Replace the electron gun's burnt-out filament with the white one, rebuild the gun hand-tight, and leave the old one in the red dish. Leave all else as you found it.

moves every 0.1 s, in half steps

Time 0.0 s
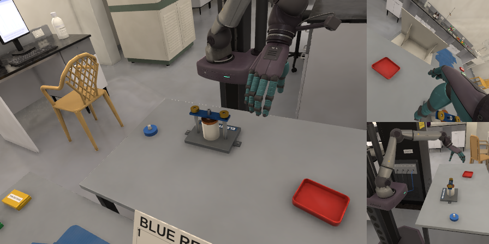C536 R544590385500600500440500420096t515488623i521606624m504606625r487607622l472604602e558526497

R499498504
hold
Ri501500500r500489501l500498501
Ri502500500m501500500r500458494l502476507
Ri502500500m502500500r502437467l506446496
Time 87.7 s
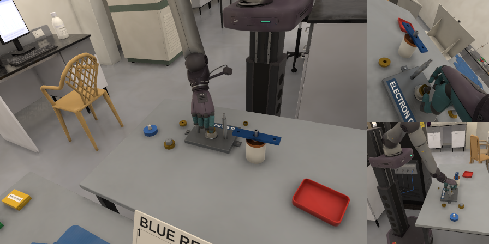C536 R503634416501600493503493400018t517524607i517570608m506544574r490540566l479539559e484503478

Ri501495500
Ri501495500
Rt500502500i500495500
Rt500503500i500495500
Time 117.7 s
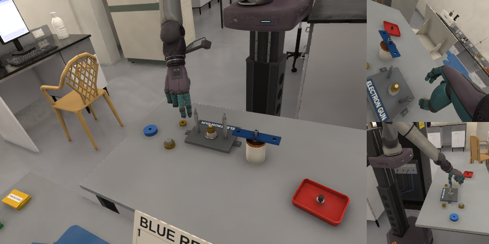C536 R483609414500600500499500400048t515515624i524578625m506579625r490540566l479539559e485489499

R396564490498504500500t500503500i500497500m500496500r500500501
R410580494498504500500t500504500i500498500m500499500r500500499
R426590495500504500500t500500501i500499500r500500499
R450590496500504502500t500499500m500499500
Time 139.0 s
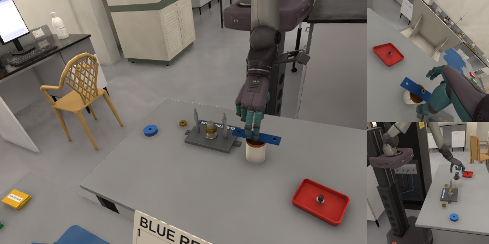C536 R536612388500600500453501412078t515500625i524593625m506594626r490540566l479539560e549477443

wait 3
R499500506
R497500506
hold
hold
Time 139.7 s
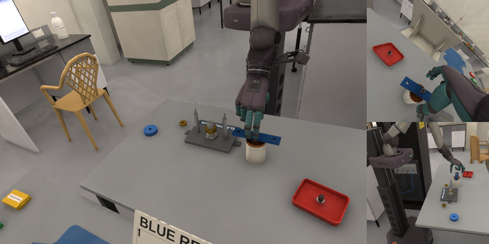C536 R536613388500600501453501412078t515500625i524593625m506594626r490540566l479539560e548478443

hold
R500516502500502502500
R500536502
R500558502498504502500
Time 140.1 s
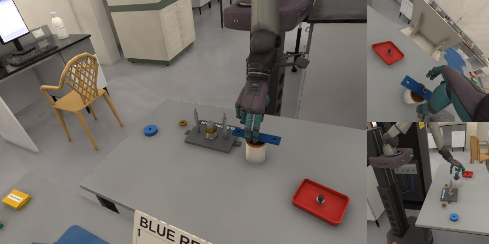C536 R536616388500600501453500412078t515500625i524593625m506594626r490540566l479539560e548480441

R498568502
R498562502498504500500
R499548504e479544477
R500526502
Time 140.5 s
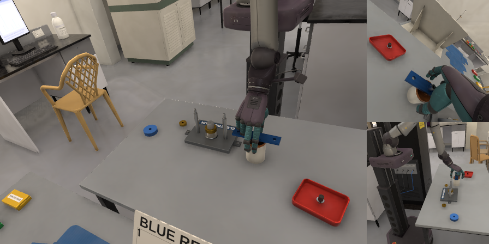C536 R536626388500600500451500413078t515500625i524593625m506594626r490540566l479539560e545489436

hold
hold
hold
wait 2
R499500504t500511500i500488500m500488500
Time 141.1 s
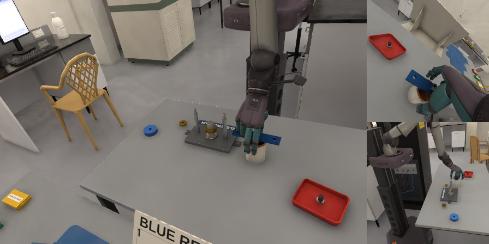C536 R536627388500600500451500413077t515501625i524593625m506593626r490540566l479539560e544490435

R499502504
Rt500510500i500488500m500488500
Rt500510500i500489500m500488500
Rt500501500i500499500m500499499
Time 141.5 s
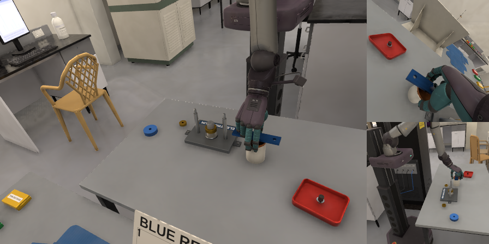C536 R536628388500600500451500413053t515511625i524578626m506579626r490540566l479539560e544491435

Rt501510499i499497499m500497498r500500499l500500498
Rt502522497i499492499m500493497r500500497
Rt502528495i499488498m499489497l501500497
Ri499488498r500500497
R498496502t502529494i499483498m500484497r500500497l501500497
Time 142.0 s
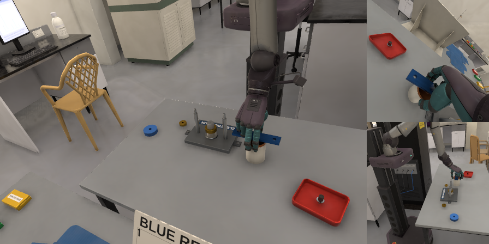C536 R536628388500600500451500413051t515513624i524579625m506579625r491540563l479539557e544491435

R498490502
R498480502m500485497r500500497l500500498
R497460506i498484497r499500497l500500498
R493438509500498500500
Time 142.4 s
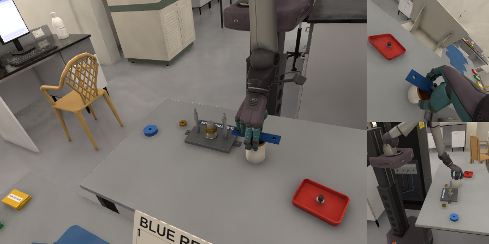C536 R535626388500600500451500413050t515512625i524578626m506578625r491540559l479539554e544489436

R483414520t502530493r500501498l500501498
R467394529
R453390541
R442394550r499501499l500501499
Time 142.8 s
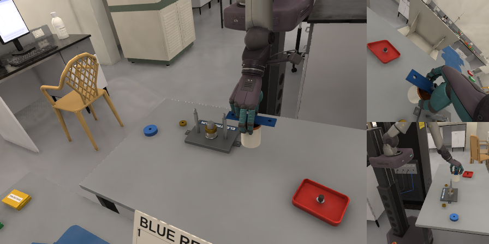C536 R531610392500600500452500412050t515513624i524578626m506578625r491540557l479540552e544475446

R437402557
R434406561
R432410562500498500500r500502499l500501499
R432412564
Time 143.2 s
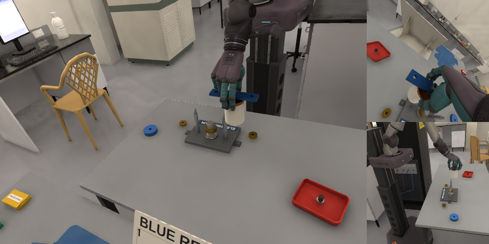C536 R520595402500600500452500412050t515513624i524578626m506578625r490541556l478541551e540462462

R427424566
R425442567
R432494560
R446548550
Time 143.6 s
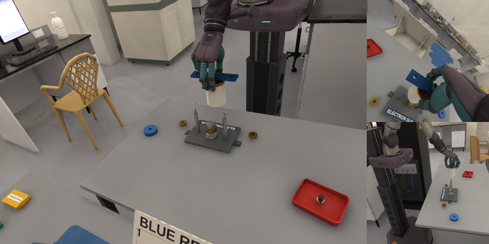C536 R510585411500600500452500412050t515513624i524578626m506578625r490543556l478542551e533456477

R465594533500498498500
R479610519
R493604509
R499588506
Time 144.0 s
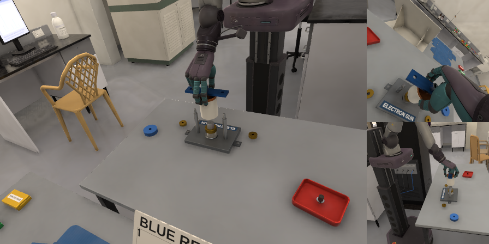C536 R503603416500600500453500412050t515513624i524578626m506578625r490543556l478542551e516468471

R501562504
R501540504
R500518502
hold
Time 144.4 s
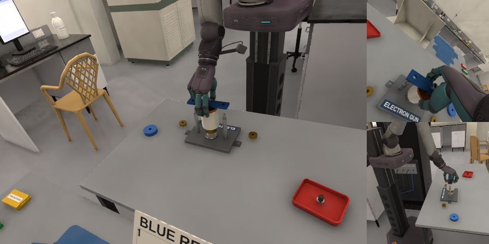C536 R503612417500600500453500412050t515513624i524578626m506578625r490543556l478542551e510476466

hold
hold
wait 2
R499496504498502502500
R501500504497504504500
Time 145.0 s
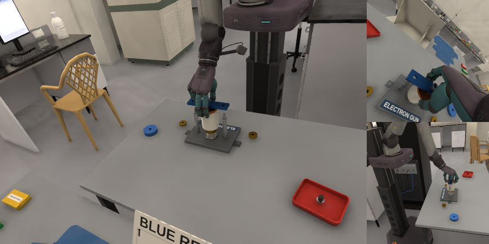C536 R503612417500600499453499412050t515513624i524578626m506578625r490543556l478542551e510476466

R501504504497504506500
R502506502
R500508502
R500510502
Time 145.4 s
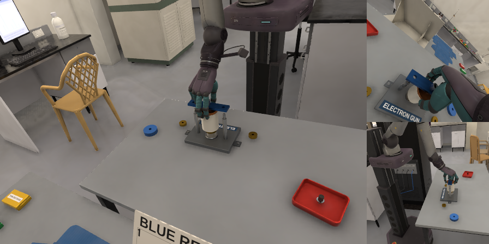C536 R503614417498600499451498413050t515513624i524578626m506578625r490543556l478542551e511477464

R502510502
R502510502
R502510502
R500510502
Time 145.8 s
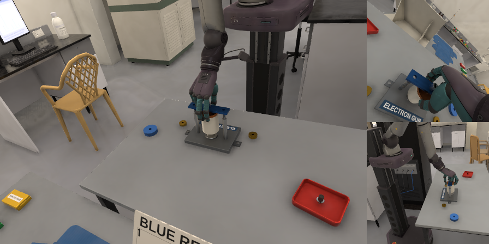C536 R503617417498600499451498413050t515513624i524578626m506578625r490543556l478542551e509480462

R500510502
R500508502e486518500
R500508502e486516502
R499510504e488516498
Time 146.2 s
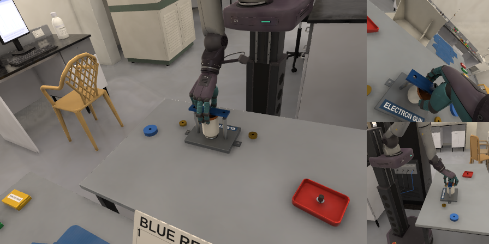C536 R503619417498600499451498413050t515513624i524578626m506578625r490543556l478542551e507482462

R499510504
R502510502
R502510502
R502510502
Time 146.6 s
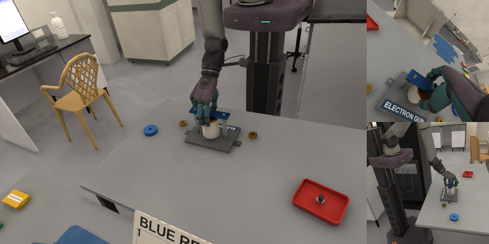C536 R503622417498600499451498413050t515513624i524578626m506578625r490543556l478542551e506485461

R500510502
R500508502
R500506502
hold
